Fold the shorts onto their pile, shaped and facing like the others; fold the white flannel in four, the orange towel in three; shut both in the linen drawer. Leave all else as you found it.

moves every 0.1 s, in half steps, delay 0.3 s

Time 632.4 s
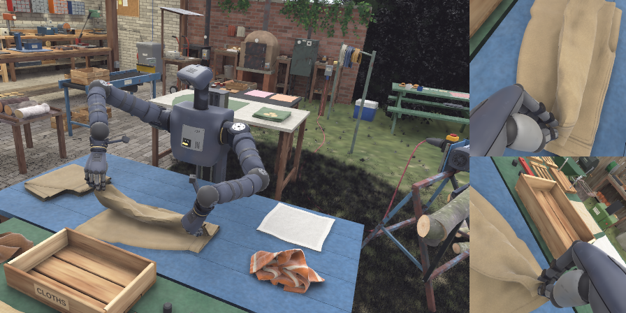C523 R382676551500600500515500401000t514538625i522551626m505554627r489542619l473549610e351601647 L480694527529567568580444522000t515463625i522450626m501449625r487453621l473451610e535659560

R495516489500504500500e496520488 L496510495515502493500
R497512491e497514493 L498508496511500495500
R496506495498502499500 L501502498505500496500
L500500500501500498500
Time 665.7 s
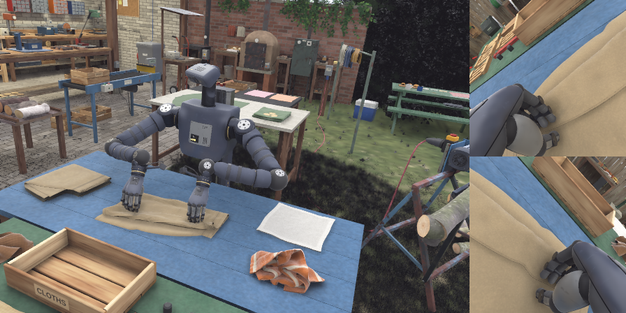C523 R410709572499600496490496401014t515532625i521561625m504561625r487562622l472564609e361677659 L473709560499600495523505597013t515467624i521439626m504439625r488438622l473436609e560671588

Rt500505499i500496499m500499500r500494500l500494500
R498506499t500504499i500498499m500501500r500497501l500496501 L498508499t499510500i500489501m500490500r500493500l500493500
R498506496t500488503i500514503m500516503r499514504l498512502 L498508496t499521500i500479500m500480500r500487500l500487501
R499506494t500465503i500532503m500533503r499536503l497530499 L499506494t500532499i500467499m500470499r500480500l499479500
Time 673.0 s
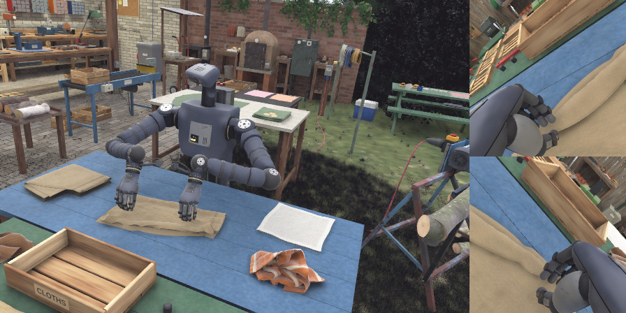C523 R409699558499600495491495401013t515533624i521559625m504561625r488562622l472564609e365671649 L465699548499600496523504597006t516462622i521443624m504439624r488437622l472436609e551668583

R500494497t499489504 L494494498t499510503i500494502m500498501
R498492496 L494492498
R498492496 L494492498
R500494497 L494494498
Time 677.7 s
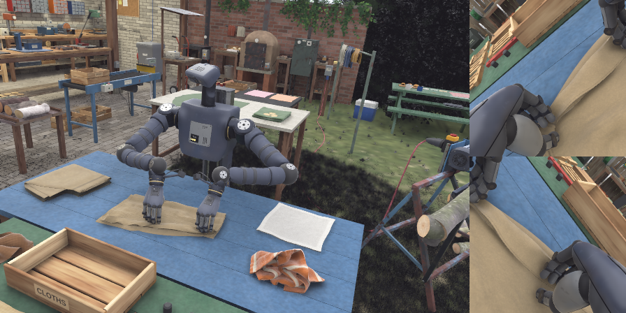C523 R437709553500600499506499400014t515532624i521561625m503561625r488562622l472564609e382675637 L484708544499600498539502592014t515468624i521439625m503439625r488438622l472436609e571665593

R500506490t501458495i500542494m501536497r500527500l499523496 L496506492t501542495i500459494m501460494r500472500l499476496
R500504493t501459491i500538492m501542493r500529500l501519494 L497504493t501543490i499474496m500471497r500474500l501480493
R500504493t501471490i500526492m500536492r500525498l501513494 L499504494t501532489i500494501m500489501r500482499l501488495
R500504493t500494498i500512494m500526493r500518497l501508496 L497504493m499503503r500491499l500492496
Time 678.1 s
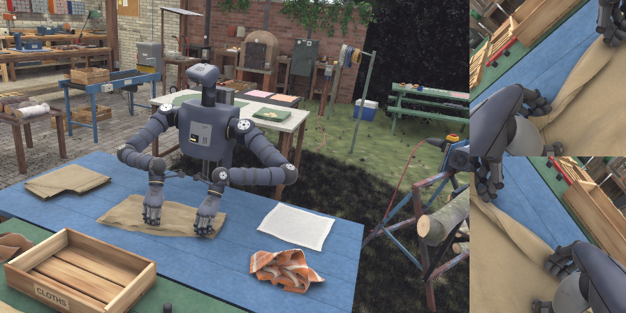C523 R437709552500600499506499400057t515511624i521584624m504580624r488579622l471583610e383675637 L484709543499600499539501592060t515489624i522413625m504414625r488421622l472417610e571665592

R500502493t499508503i500492504m500512497r499511497 L496504495t499498501
R502502494t499514506i500486507m499491506 L496502495t499484508
R500502493i500487506m499480509r500501499 L497502493t499482509r500499500
R500504493t500507502i500492503m499480507r500498500 L497504493t499485506m500501501
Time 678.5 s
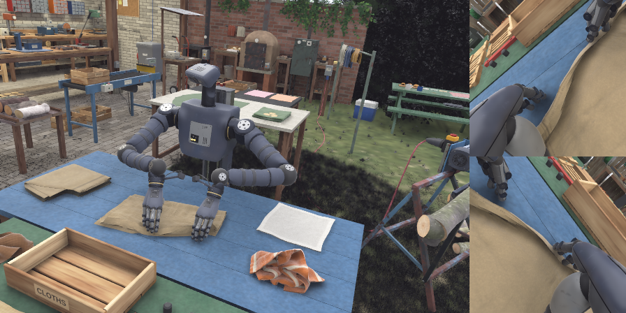C523 R437710551500600499506499400096t516474617i521622616m505622618r488608621l472602604e384675636 L483710542500600499539501592096t516530615i521390622m505388623r488396622l473400604e570666592

R500506493t500505502i501495502m500488504r500493502 L496506492t500488504
R499508494t500505502m500493502r500493502 L496506492t500488504
R499508494m500495501r500494502 L497508491t500488504
R500508493m500495501 L499508492t501489504
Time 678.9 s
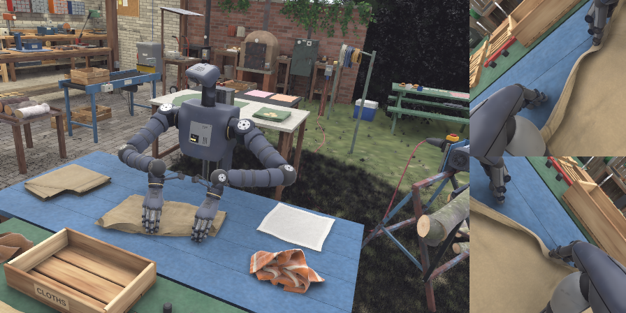C523 R437710549500600499506499400096t515485622i521606624m504612624r487615619l472605602e385674636 L483710540499600499539501592096t515520620i521394624m504393625r488393622l472396602e569666591

R500508493 L499508492t501489504
R500508493i500501500m500497501 L497508491t501488504m500499500
R499508492 L497508491
R500508490t500504501 L497508491t501488503
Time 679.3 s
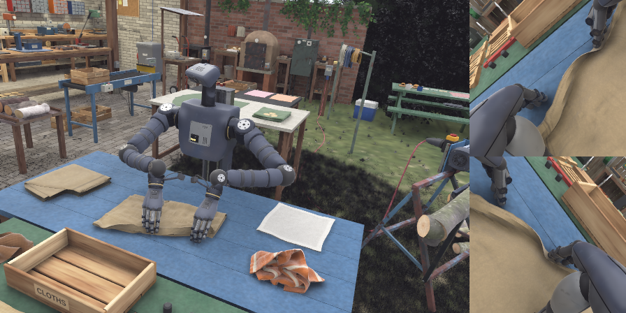C523 R437710548500600499506499400096t515487623i521604625m504606625r487608621l472605602e385674635 L482710539500600500539501592096t514516622i521394624m504394626r488393622l472396602e568666591

R500508490i500502499 L497508491t502489503
R499508492m500501500 L497508491
R499508492i500503499 L498510489
R499508492i500504498m500502499 L497508491
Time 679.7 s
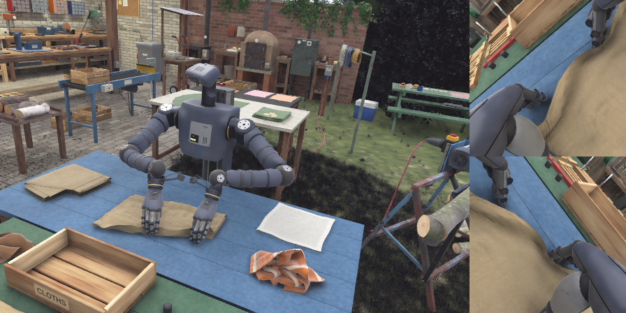C523 R437710547500600499506499400096t515487623i521604625m504604626r487607621l472605602e386674634 L481710538500600500539500592096t514513623i521394624m504393626r488393622l472396602e567667590

R500508490i500505498m500502499 L497508491
R501508491 L497508491t502492502
R501508491t500506502i500503499m500501500 L499508492
R499506492t500507502i500502499 L499508492t502493502
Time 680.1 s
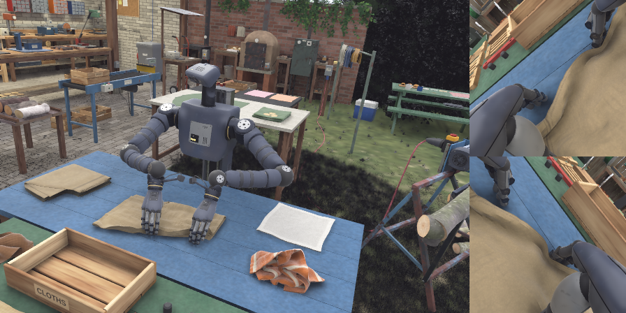C523 R437710546500600499506499400096t515487623i521604625m504604626r487607621l472605602e387673634 L481710537500600500539500592096t515511623i521394624m504393626r488393622l472396602e566667590

R499506492t501508502 L497508491
R500508490t501509503 L497508491t502494502
R500508490t501509502 L497508491
R500508490t501510503 L497508491t501493502
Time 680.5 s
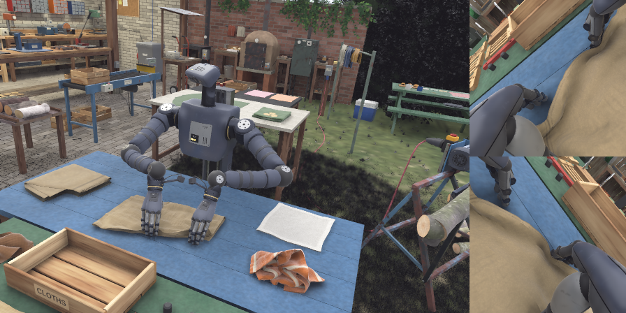C523 R437710544500600500506500400096t515485622i521605624m504606625r487607621l472605602e388673633 L480710535500600500540500592096t515511623i521394624m504393626r488393622l472396602e565667589

R499508492 L497506491t501492502
R499508494t501510503
hold
Rt502510502
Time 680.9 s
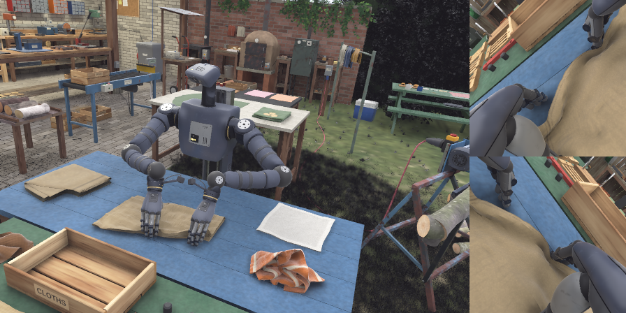C523 R438710543500600500506500400096t514487623i521602625m504606625r487607621l472605602e390672632 L480710534500600500540500592096t516512623i521394624m504393626r488393622l472396602e564667589

hold
Rt502509502
hold
Rt502506502
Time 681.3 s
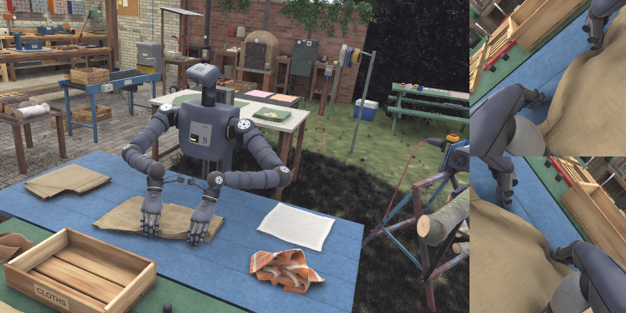C523 R438710543500600500506500400096t515489623i521602625m504606625r487607621l472605602e390672632 L480709534500600500540500592096t516510623i521394624m504393626r488393622l472396602e564667588

R498504496498500499500t501513503i500496500m500494500r500494500l500496502 L500504497t500488502i500505501m500506499r500506500l501504502
R497490493t500517502i500490500m500488500r500488500l500491505 L499490494t500484501i500512501m500512499r500512500l501509505
R499474492t500515501m500488500r500488500 L497472493i500513501m500512500r500512500
R497458493m500488500r500488500 L497456493t500490500i500512500m500513501r500512500l500506503
R497448500497496500500t500500499i501495499m500495500r500495500l501492503 L498448496500504500500i500503500m500504500l500506503
R494448508498490499500t500501500i501496500m500495500r500495500l501496502 L496448495500516500500m500501500r500503500l500505502
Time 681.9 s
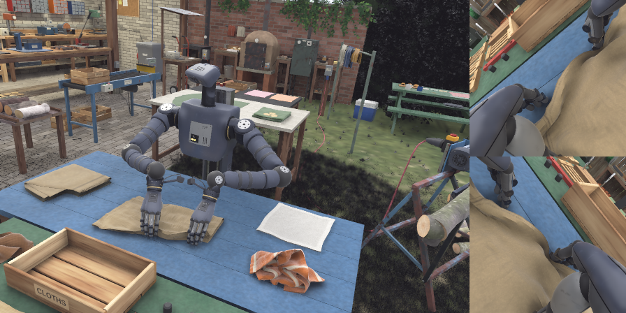C523 R437709542500600500506500400093t515493624i520598626m504603625r487604622l472602603e390672632 L479709534500600500539500592095t515507624i521397625m504397625r488396622l472398604e564667588

R491454520500484500500t500501500i500499500m500499500r500495500l501496502 L493456495498528499500t500496500i500501500m500501500r500505500l500505502
R482460533500482500500t501520499i500493500m500495500r500494500l500496501 L489462495500532500500t500481498i500510500m500506500r500502500
R477464547500480500500t500500499i499500500m500499500r500497500l500497501 L484464499500532500500t502466494i499519499m500510499r500502500
R473468559500480500500t500515499i500490500m500494500r500501500 L482466502500532500500t500505500i500501500m500503500
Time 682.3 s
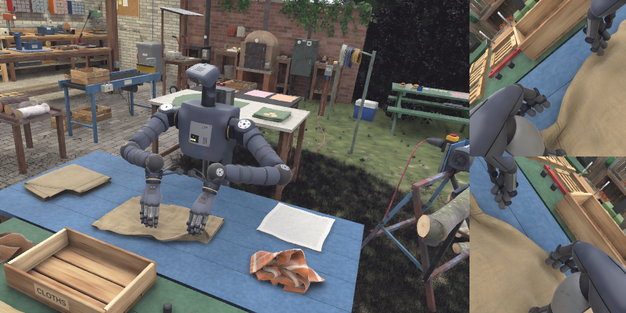C523 R437699542500600499509499400070t515505625i521589626m504590625r488591622l472592608e388668631 L479699532500600500544501590070t515493625i521409625m504409625r488410622l472408608e563663587

R471470565500480500500t499491500i500502500m500499500r500501500l500501500 L479470505500532500500
R472474568501482498500r500501500 L478474504500532500500
R474476569501482498500m500502500e447494541 L476476503500532500500i500497500
R478478567503480500500 L476478503500530500500
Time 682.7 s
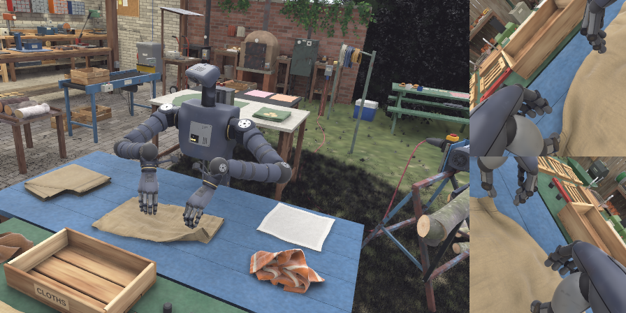C523 R433692549500600499522499402058t516514624i521586626m504587625r488586622l472589609e378667636 L476692531500600499562501578037t516470622i521422625m504416625r488413622l472411609e562660585

R482478561502480501500 L477480506500530500500
R489482554500480500500 L475480507500532500500
R493484549501480498500 L475482504500532500500
R495482545503480500500 L472484505500532500500
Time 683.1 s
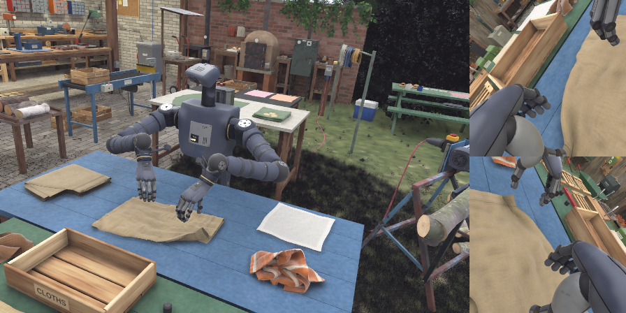C523 R426686566501600499537499407064t515507624i521587626m504587625r488587622l472589609e367666645 L471685532500600499581500559065t515493625i521413626m504414625r488413622l472411609e558659583

R495482545502480501500 L470484508500532500500
R498484545500480500500 L468484512500532500500
R498486545501480498500 L465484512500532500500e465492488
R498488545501480498500 L463486511500530500500e463486486
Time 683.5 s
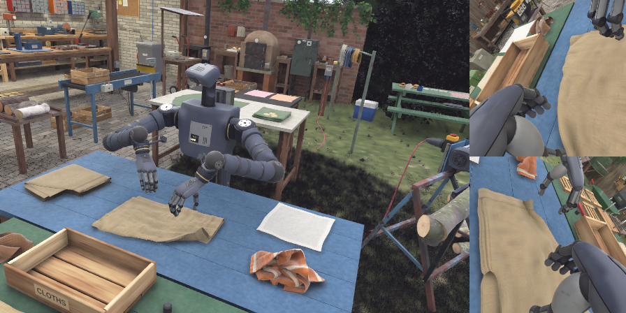C523 R425682576501600499549498413065t515507624i521587626m504587625r488587622l472589609e361666651 L466682533500600499591500541065t515493625i521413626m504414625r488413622l472411609e552658580

R502488543500482500500 L463490511502530501500
R503490538502482501500 L465490512502528501500
R504492532502484501500 L468492512500524500500
R504494525500488500500 L474494509500520500500
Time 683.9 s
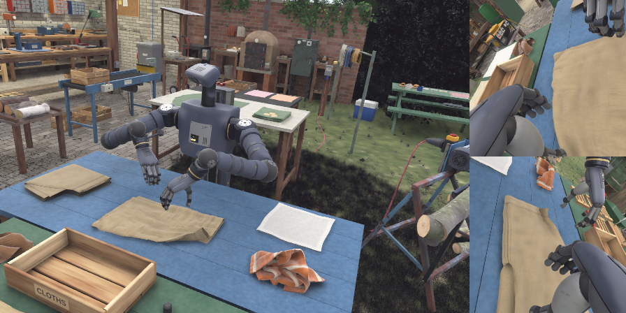C523 R424678587501600499563498422065t515507624i521587626m504587625r488587622l472589609e357665656 L458678536500600499599500515065t515493625i521413626m504414625r488413622l472411609e545656577

R505498518501492498500 L481498506500514500500
R503500509501496498500 L491498503
R500500503500498500500 L497500500500502500500
hold
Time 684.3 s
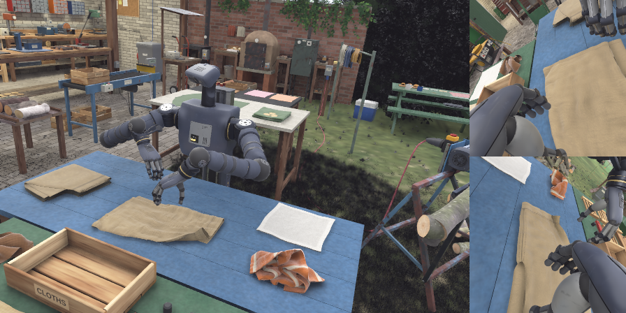C523 R425677594501600499571499430065t515507624i521587626m504587625r488587622l472589609e355665659 L451677538500600500600500496065t515493625i521413626m504414625r488413622l472411609e536655575

hold
R510504492500498500500 L490504500500502500500
R523508484500494500500 L480508501500504500500
R533514477500492500500 L470514498500508500500
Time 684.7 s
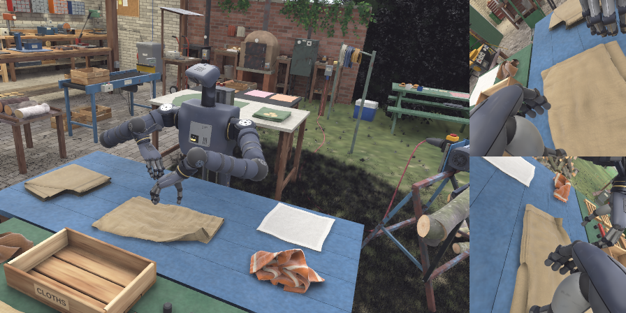C523 R425677595501600499573499431065t515507624i521587626m504587625r488587622l472589609e355665659 L449676538500600500600500493065t515493625i521413626m504414625r488413622l472411609e535655575

R538518470500490500500 L463518496500508500500
R540522467500488500500 L458522497500510500500
R542526468500488500500 L458526497500512500500
R539532471499486502500 L461532497500512500500
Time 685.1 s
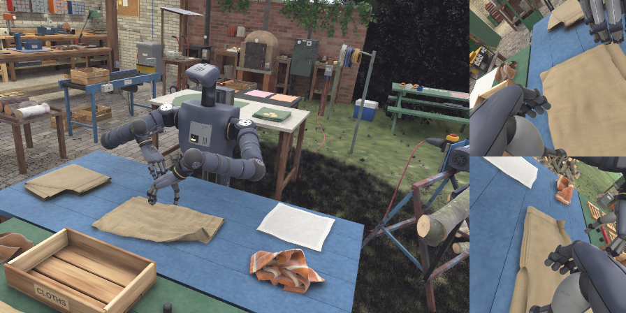C523 R429678592501600500575499434065t515507624i521587626m504587625r488587622l472589609e358666655 L446678538500600500600500490065t515493625i521413626m504414625r488413622l472411609e531655575

R535534474499486502500 L465534498498512499500
R532536476500486500500 L468536500498512499500
R526538479500486500500 L473538501499512502500
R521540483500486500500 L478540500499512502500
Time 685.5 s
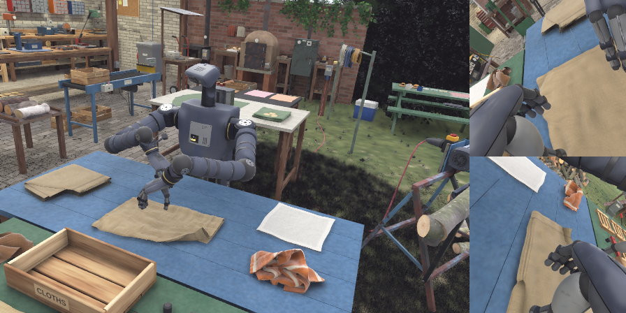C523 R437683586501600500580499440065t515507624i521587626m504587625r488587622l472589609e365668648 L438683537500600501599500483065t515493625i521413626m504414625r488413622l472411609e521656575

R518540488500488500500 L484540499500510500500
R513542492500492500500 L488542499500506500500
R509546494 L492546501
R506546495 L494548501
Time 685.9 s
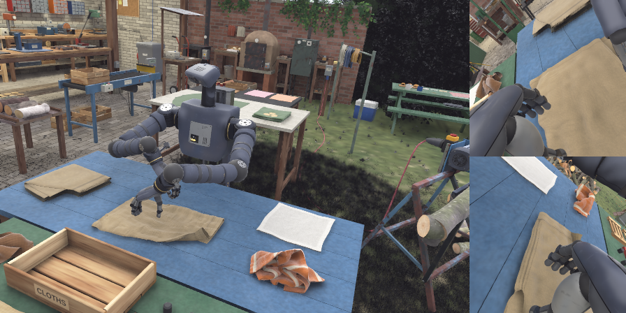C523 R444692581500600500587500451065t515507624i521587626m504587625r488587622l472589609e371672644 L431692537500600500596500473065t515493625i521413626m504414625r488413622l472411609e513658576

R505544496 L494544501
R504538498 L497536500
R503530500 L500528500
R500516500 L500514500
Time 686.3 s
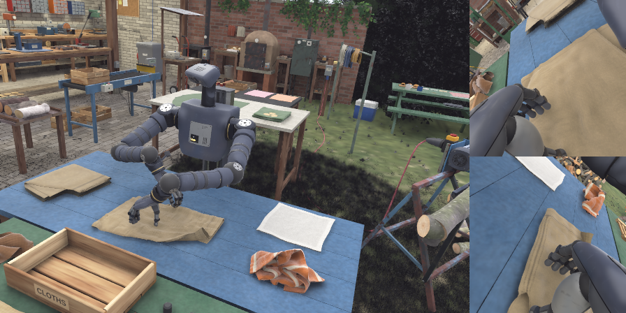C523 R446702579500600501589500454065t515507624i521587626m504587625r488587622l472589609e373676644 L429702537500600500596500470065t515493625i521413626m504414625r488413622l472411609e510662577

L500504500
hold
hold
R500500500 L500502500
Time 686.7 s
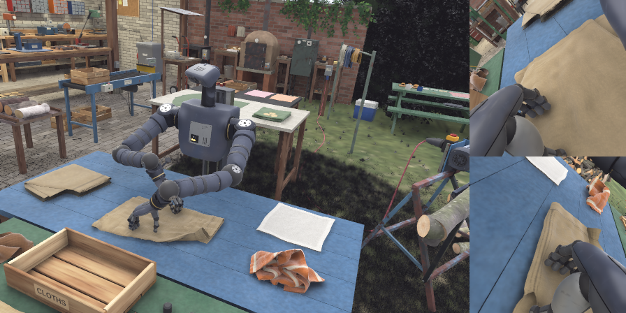C523 R447708579500600501589500454065t515507624i521587626m504587625r488587622l472589609e374679646 L428708537500600500596500470065t515493625i521413626m504414625r488413622l472411609e509665578

R500502500 L500504500
R500504500 L500506500
R500506500 L500508500
L500508500
R500504500 L500508500m500499500
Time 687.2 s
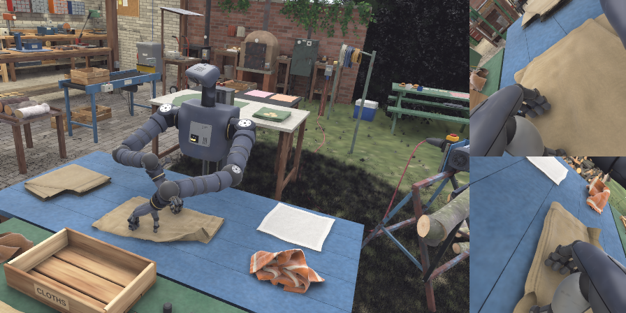C523 R447708579500600500589500454065t515507624i521587626m504587625r488587622l472589609e374679646 L428708537500600500596500470065t515493625i521413626m504414625r488413622l472411609e509665578

R500506500
hold
hold
R498506499 Lt499499499
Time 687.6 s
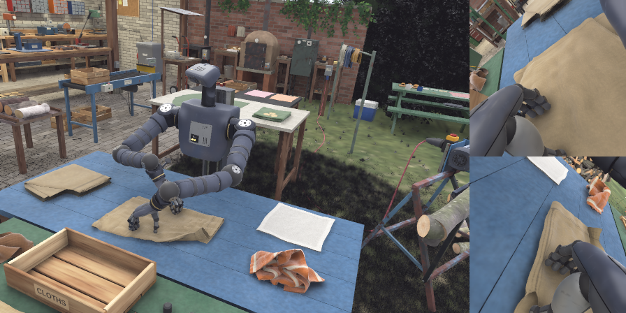C523 R447709579500600500589500454065t515507624i521587626m504587625r488587622l472589609e374679646 L428709537499600500596501470065t515493625i521413626m504414625r488413622l472411609e509665579

hold
L500508500
Lt500499500m500498500
Rt500505500i500496500m500495501r500495500l500496500 Lt500493501i500504500m500505501r500505500l500503500
Rm500495500
Rt500505500i500496500r500495500 Li500504500r500505500l500503500
Rt500504500i500495500m500495500r500495500l500496500 L501510498t500495500i500505500m500505500r500505500l500504500
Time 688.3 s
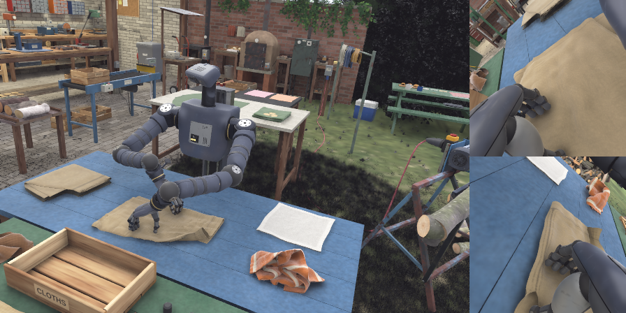C523 R447709579501600500589499454065t515507624i521587626m504587625r488587622l472589609e374680646 L428709537499600500596501471065t515493624i521414626m504414625r488413622l472411609e509666579

R498508499t500504500m500495500r500495500l500495500 Li500505500m500505500r500505500l500504500
Rt500504500i500495500r500495500 Lt500501500m500506500r500505500l500504500
Rt500504500i500495500m500495500r500495500l500496500 Li500505500m500505500r500505500l500503500
Rt500504500i500495500r500495500l500496500 Li500505500m500506500r500505500l500504500
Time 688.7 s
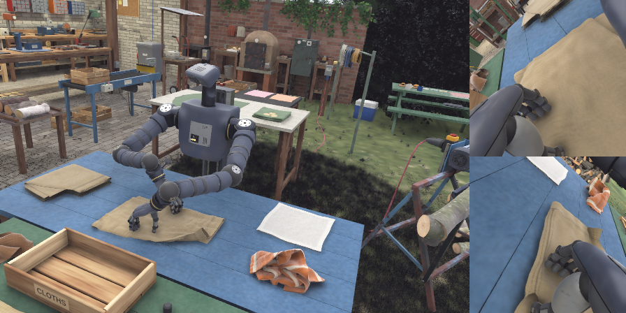C523 R447709579501600500589499454056t515512624i521584626m504583625r488581622l472585609e374680646 L428709537499600500596501470057t515489625i521417626m504417626r488418622l472415610e509666579

Rt500504500i500495500m500495500r500495500l500496500 Li500505500m500506500r500505500
Rt500504500i500495500m500495500r500495500l500496500 Li500505500m500506500r500505500l500503500
Rt500504500i500495500r500495500l500496500 L504512498i500506500m500506500r500505500l500504500
Rt500504500i500494500m500496501r500495500l500495500 Li500506500m500506500r500505500
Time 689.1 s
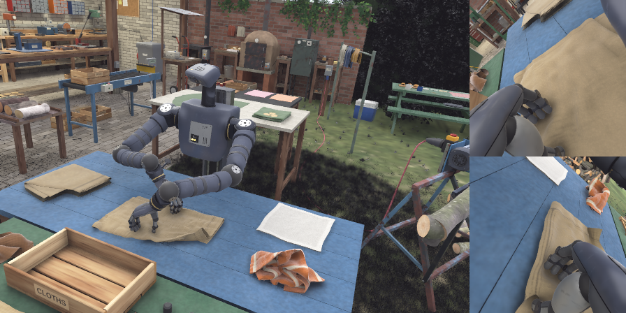C523 R447709579501600500589499454048t515516625i521580626m504579625r488574622l472578609e374680646 L428709537499600500596501470052t514489625i521421626m504423626r488426622l472421610e509666579

Rt500505500m500496501r500495500l500495500 Li500506500m500506500r500505500l500504500
Rt500505500i500494500m500495500r500495500l500495500 Li500506500m500506500r500505500l500504500
R497508500t500505500i500494500m500495500r500495500l500495500 Li500507500m500506500r500505500l500504500
Rt500505500i500494500m500495500r500495500l500495500 Li500507500m500506500r500505500l500504500
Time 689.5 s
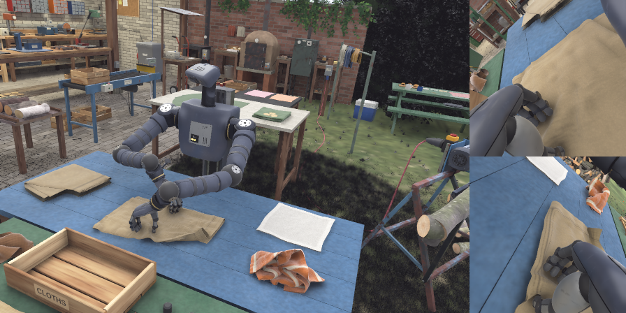C523 R447709579501600500589499454040t515520625i521576626m504575625r488568622l472572609e374680646 L428709537499600500596501470047t514489625i521426626m504429626r488432622l472425610e509666579

Rt500506500i500493500m500495500r500495500l500495500 Li500507500m500506500r500505500l500505500
Rt500506500i500493500m500495500r500495500l500494500 Li500508500m500506500r500505500l500505500
Rt500506499i500492499m500495500r500494500l500494500 Li500508499m500506500r500505500l500506500
Rt500506499i500492499m500495500r500494500l500494500 Li500509499m500506500r500505500l500506500
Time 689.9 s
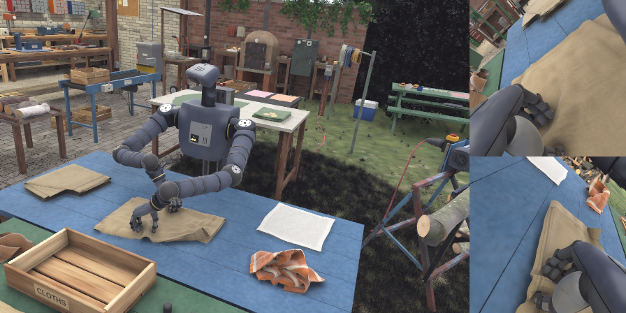C523 R447709579501600500589499454030t515525625i521571626m504570625r488563622l472566609e374680646 L428709537499600500596501470041t514489625i521432626m504435626r488438622l472430610e509666579

R498506499t500506499i500492499m500495500r500494500l500494500 L504512498i500509499m500506500r500505500l500506500
R498506499t500505500m500495500r500494499l500494500 Lt501500500m500506500r500506500l500506500
R498508499t500505500i500494500m500495500r500493499l501494500 Li500508500m500506500r500506500l500506500
Rt500505500i500494500m500495500r500494499l501494500 Li500508499m500506500r500506500l500506500
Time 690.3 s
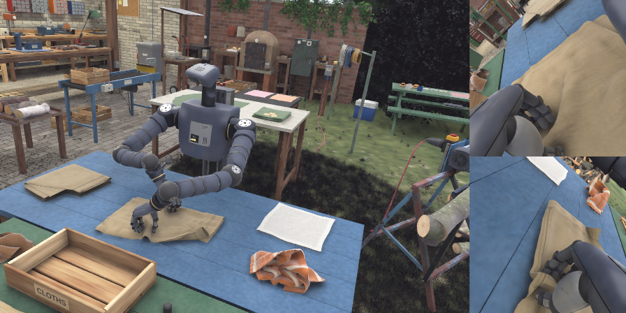C523 R447709579501600500589499454018t515531624i521564626m504564625r487557622l472559609e374680646 L428709537499600500596501470034t514490625i521439626m504442626r488444622l472437610e509666579

Rt500507500i500494500m500495500r500494500l501494500 Li500509499m500506500r500505500l501506500
Rt500508499i500492499m500495500 Li500508498m500506499l501506500
Rt500503499i500492499m500495500 Lt502476497i499511496m501504498l501506499
R496508499i500494499m500494500 L504512498t503459490i498518492m501508495
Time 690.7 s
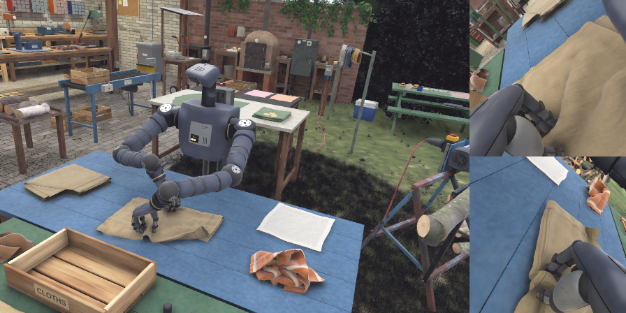C523 R447709579501600500589499454011t515533625i521559626m504559625r487551622l472552610e374680646 L428709537499600500596501470027t515490624i521447626m504449626r488451622l472445610e509666579

Ri500497499m500494500 L504512498t505449481i497523487m501511493
Rm500493499 Lt504458482m501511494
Rt501512497i500493498m500497498 Lt504460482i497521488m501510495
Rt503529490i499484494m501493496
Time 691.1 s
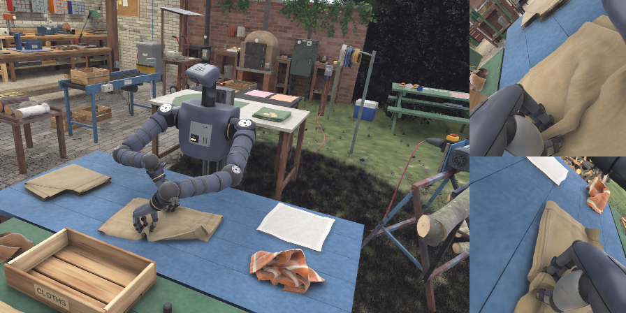C523 R447709579501600500589499454008t514532625i521555626m504555626r487548622l473548610e374680646 L428709537499600500596501470005t516474623i521454624m505454624r488453622l473451609e509666579

Rt506542479i498477489m501489493 Lt504460482
Rt507546475i497475487m501487493 Lt505459482
Lt505459481
hold
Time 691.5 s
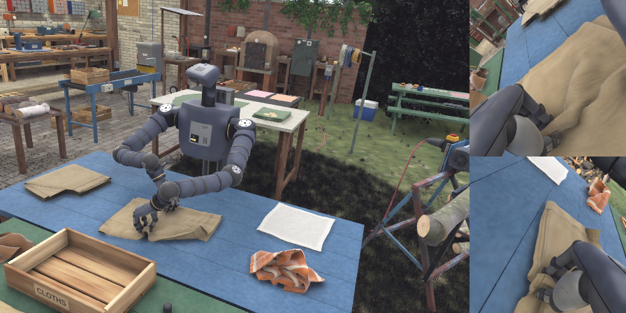C523 R447709579500600500589500454004t515533625i522553626m504553626r487548622l473548610e374680646 L428709537499600500596501471003t516472623i521454624m504455624r488453622l473451609e509666579

Rt507545475i498474487
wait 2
Ri498474487m504487494
L500514500
hold
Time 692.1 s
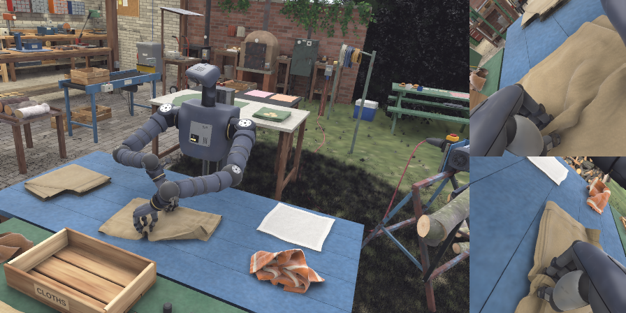C523 R447709579500600500589500454003t514535625i521553626m501553625r487548622l473548610e374680646 L428709537499600500596500470003t516472623i521454624m503454624r488453622l473451609e509666579

Rr502493496 L500512500
Rm498487493
hold
hold
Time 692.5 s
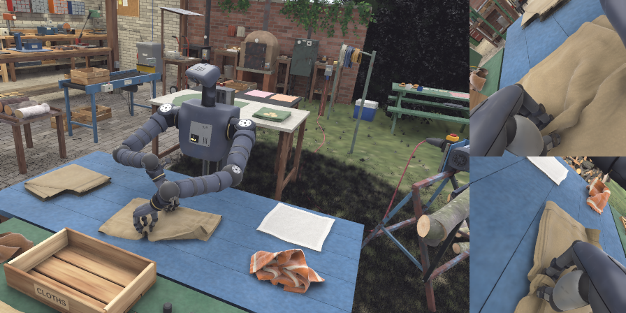C523 R447709579500600500589500454003t515534625i521552626m507553626r487549623l473548610e374680646 L428709537499600499596501470003t516472623i521454624m503454624r488453622l473451609e509666579

R498510499r501495498
hold
R497508500
hold
hold
hold
hold
L501510498
hold
L500512500
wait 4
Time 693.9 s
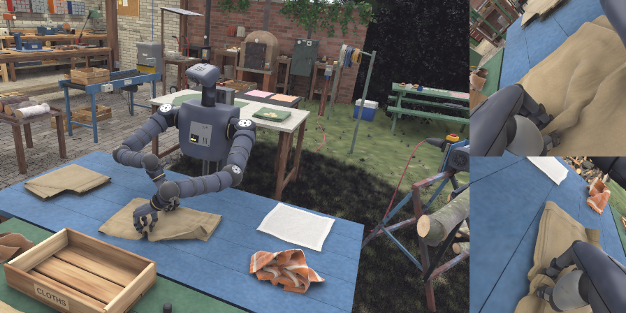C523 R447709579500600500589500454003t515534625i521552626m508552625r487547622l473548610e374680646 L428709537499600500596501470003t516472623i521454624m503454624r488453622l473451609e509666579

R498510499
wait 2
R497498500 L500500500
R498486503 L500488500
R498472503 L499474502
R499458504 L499458504
R500448507 L501448506m502511494
R501444508 L502444504
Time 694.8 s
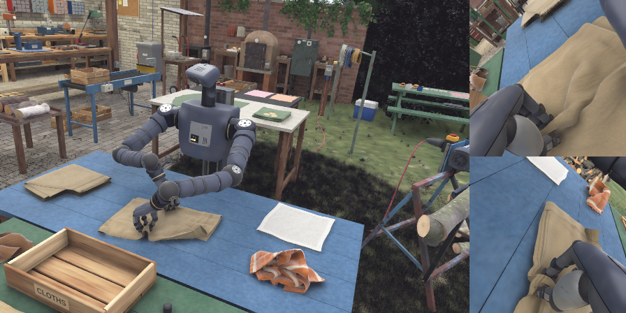C523 R447708579500600501589500454003t515534625i521552626m509552626r487547622l473548610e374679646 L428708537500600500596500470003t516471623i521453624m503454624r488453622l473451609e509665578

R500442507 L499442504
R500442507 L499442504
R500442507 L499442504
R501444506 L499444504
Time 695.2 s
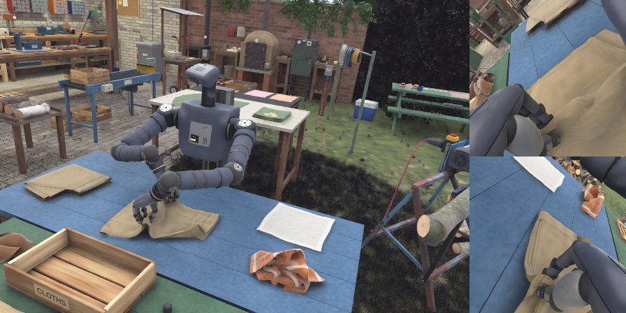C523 R446698580500600500589500454003t515534625i521552626m509552626r487546622l473548610e373675644 L428698538500600500596500471003t516471623i521453625m504454625r488453622l473451609e510661577

R501448506 L499448504
R501454506 L499454504
R501464506 L499462504
R501472506 L499470504
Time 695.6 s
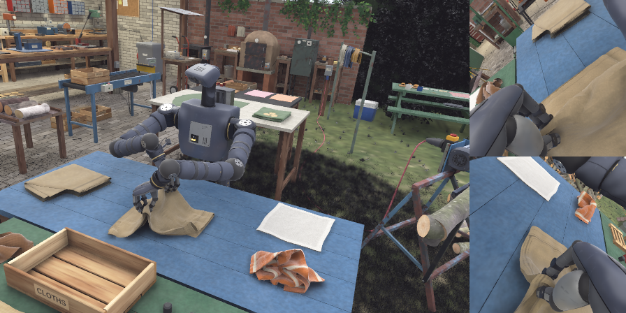C523 R446685581500600500589500454003t515534625i521552626m509552626r487546621l473548610e372669641 L428686539500600500596500471003t516471623i521453625m504454625r488453622l473451609e510656576

R500484503 L499484502
hold
hold
hold
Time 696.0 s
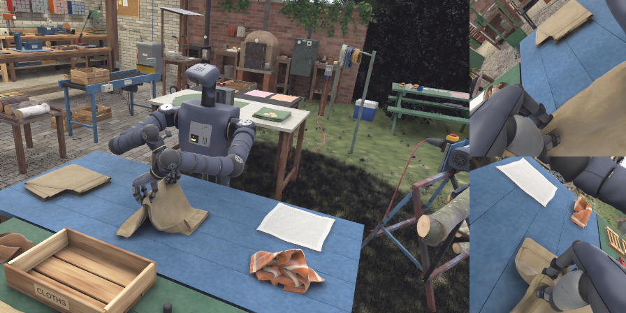C523 R447678582500600500589500454003t515534625i521552626m509552626r487546621l473548610e372665639 L428678539500600500596500471003t516471623i521453625m504454625r488453622l473451609e510652575

hold
R503490502499498502500 L506490502e511490498
R507480505 L510478502500498500500
R510468507500496500500 L517466504500496500500
R514462507500494500500 L521462505500494500500
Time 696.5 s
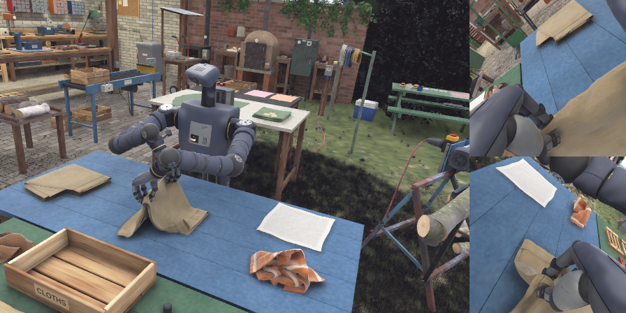C523 R447677583500600501589500454003t515534625i521552626m509552626r487546621l473548610e373664639 L428677539500600500596500470003t516471623i521453625m504454625r488453622l473451609e509652575

R516458509500494500500 L525458506501494498500
R519456508500494500500 L529456508501494498500
R520456509500492500500 L530454506500494500500
R522458510500492500500 L533456506500494500500
